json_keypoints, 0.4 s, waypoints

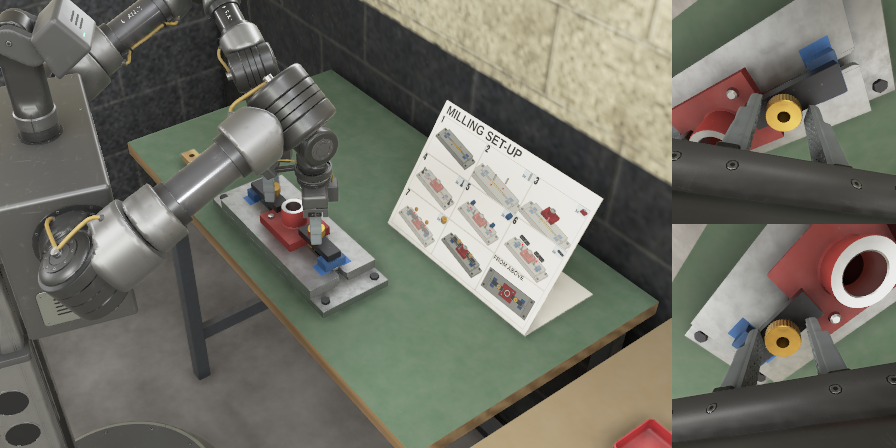R 497 -6 90, 0 -1 -100, 29 96 -1, 45. L 456 152 90, 0 0 -100, 44 90 0, 45. Base. Camera 108 -1228 1163, 26 73 -64, 94 -34 -1
{"right": {"points": [497.0, -4.8, 210.0, 487.6, -36.7, 90.2, 506.2, 25.4, 89.8]}, "left": {"points": [455.7, 151.9, 210.3, 470.0, 181.3, 90.4, 441.5, 122.8, 90.3]}, "base": [0.0, 0.0, 0.000]}

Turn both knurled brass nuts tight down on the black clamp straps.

{"right": {"points": [495.5, -5.1, 209.5, 499.7, -17.9, 89.6, 491.9, 5.7, 89.4]}, "left": {"points": [455.7, 151.3, 210.1, 454.0, 163.7, 90.1, 457.4, 138.9, 90.1]}, "base": [-0.2, 0.0, 0.000]}
